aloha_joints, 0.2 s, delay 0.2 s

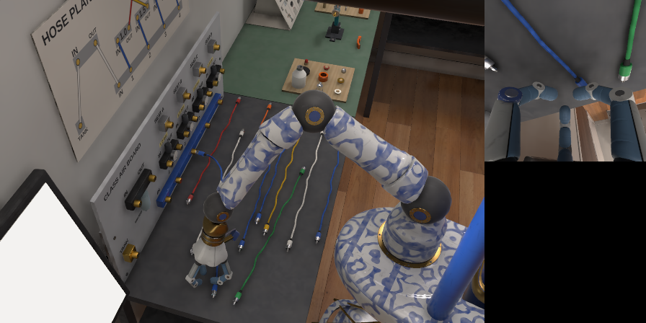R joints -4 54 35 98 -30 28 -87, 492 312 829, 4 29 -96, -74 66 17, 27, tips 0 -21 133, 19 11 133, -19 11 133. Torso joints 552. Base. Camera 30 853 2029, 37 -58 -72, -85 -52 -1
[-0.071, 0.935, 0.616, 1.711, -0.519, 0.482, -1.516, 0.19, 0.000, -0.021, 0.133, 0.019, 0.011, 0.133, -0.019, 0.011, 0.133, 0.552, 0.000, 0.000, 0.000]

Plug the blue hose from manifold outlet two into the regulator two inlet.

[-0.068, 0.927, 0.617, 1.747, -0.530, 0.460, -1.522, 0.19, 0.000, -0.021, 0.133, 0.019, 0.011, 0.133, -0.019, 0.011, 0.133, 0.552, 0.000, 0.000, 0.001]
